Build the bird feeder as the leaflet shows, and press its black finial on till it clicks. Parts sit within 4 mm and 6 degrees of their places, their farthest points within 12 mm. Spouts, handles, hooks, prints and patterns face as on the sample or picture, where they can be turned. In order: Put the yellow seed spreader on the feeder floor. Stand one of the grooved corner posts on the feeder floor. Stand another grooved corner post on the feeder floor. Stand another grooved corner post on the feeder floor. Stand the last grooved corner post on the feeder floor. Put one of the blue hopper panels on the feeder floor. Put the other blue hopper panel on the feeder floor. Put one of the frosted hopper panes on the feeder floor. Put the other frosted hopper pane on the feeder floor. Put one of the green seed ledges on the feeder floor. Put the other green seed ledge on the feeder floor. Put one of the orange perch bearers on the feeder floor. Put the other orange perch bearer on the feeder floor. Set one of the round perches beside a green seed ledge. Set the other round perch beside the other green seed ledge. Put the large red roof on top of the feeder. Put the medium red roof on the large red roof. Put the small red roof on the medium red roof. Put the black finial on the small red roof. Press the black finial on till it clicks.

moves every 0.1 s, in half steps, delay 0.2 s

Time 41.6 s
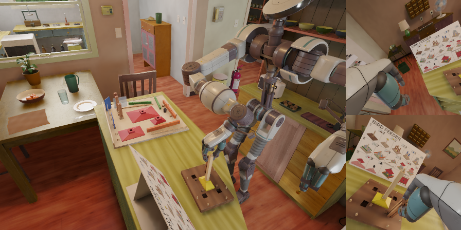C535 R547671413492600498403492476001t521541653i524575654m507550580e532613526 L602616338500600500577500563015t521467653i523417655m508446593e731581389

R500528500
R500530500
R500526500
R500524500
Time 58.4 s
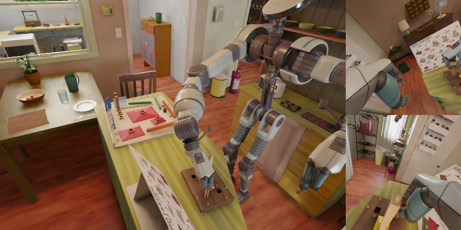C535 R538675379519598500522495403002t522540652i524574655m508550580e540612514 L602616338500600500577500563015t521467653i523417655m508446593e731581389

Rt500499500i500501500
hold
Rt500499500
Ri500500499
Rt500497500i499502500
Rt500494500i499508499m500500503
Rt500493501i499509500m500502506
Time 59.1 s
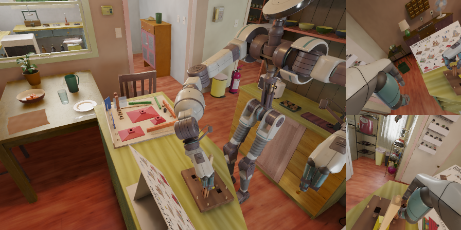C535 R538675379519598500522495403006t521537653i524576655m508550580e540612514 L602616338500600500577500563015t521467653i523417655m508446593e731581389

Rt500497501i499505500m501501506
Rt500501500m501503507
Rt500502500i500499500m500502506
R501498498
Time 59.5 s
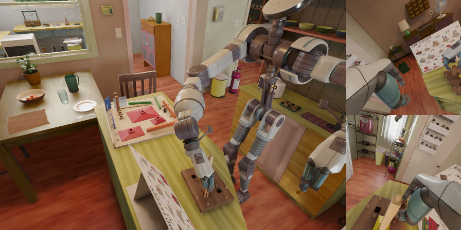C535 R538675379519598500522496403016t521532653i523584655m509552587e540612514 L602616338500600500577500563015t521467653i523417655m508446593e731581389

R501484498m500500503
R500464500m500501502
R499442502m500501502
R493430510501502498500
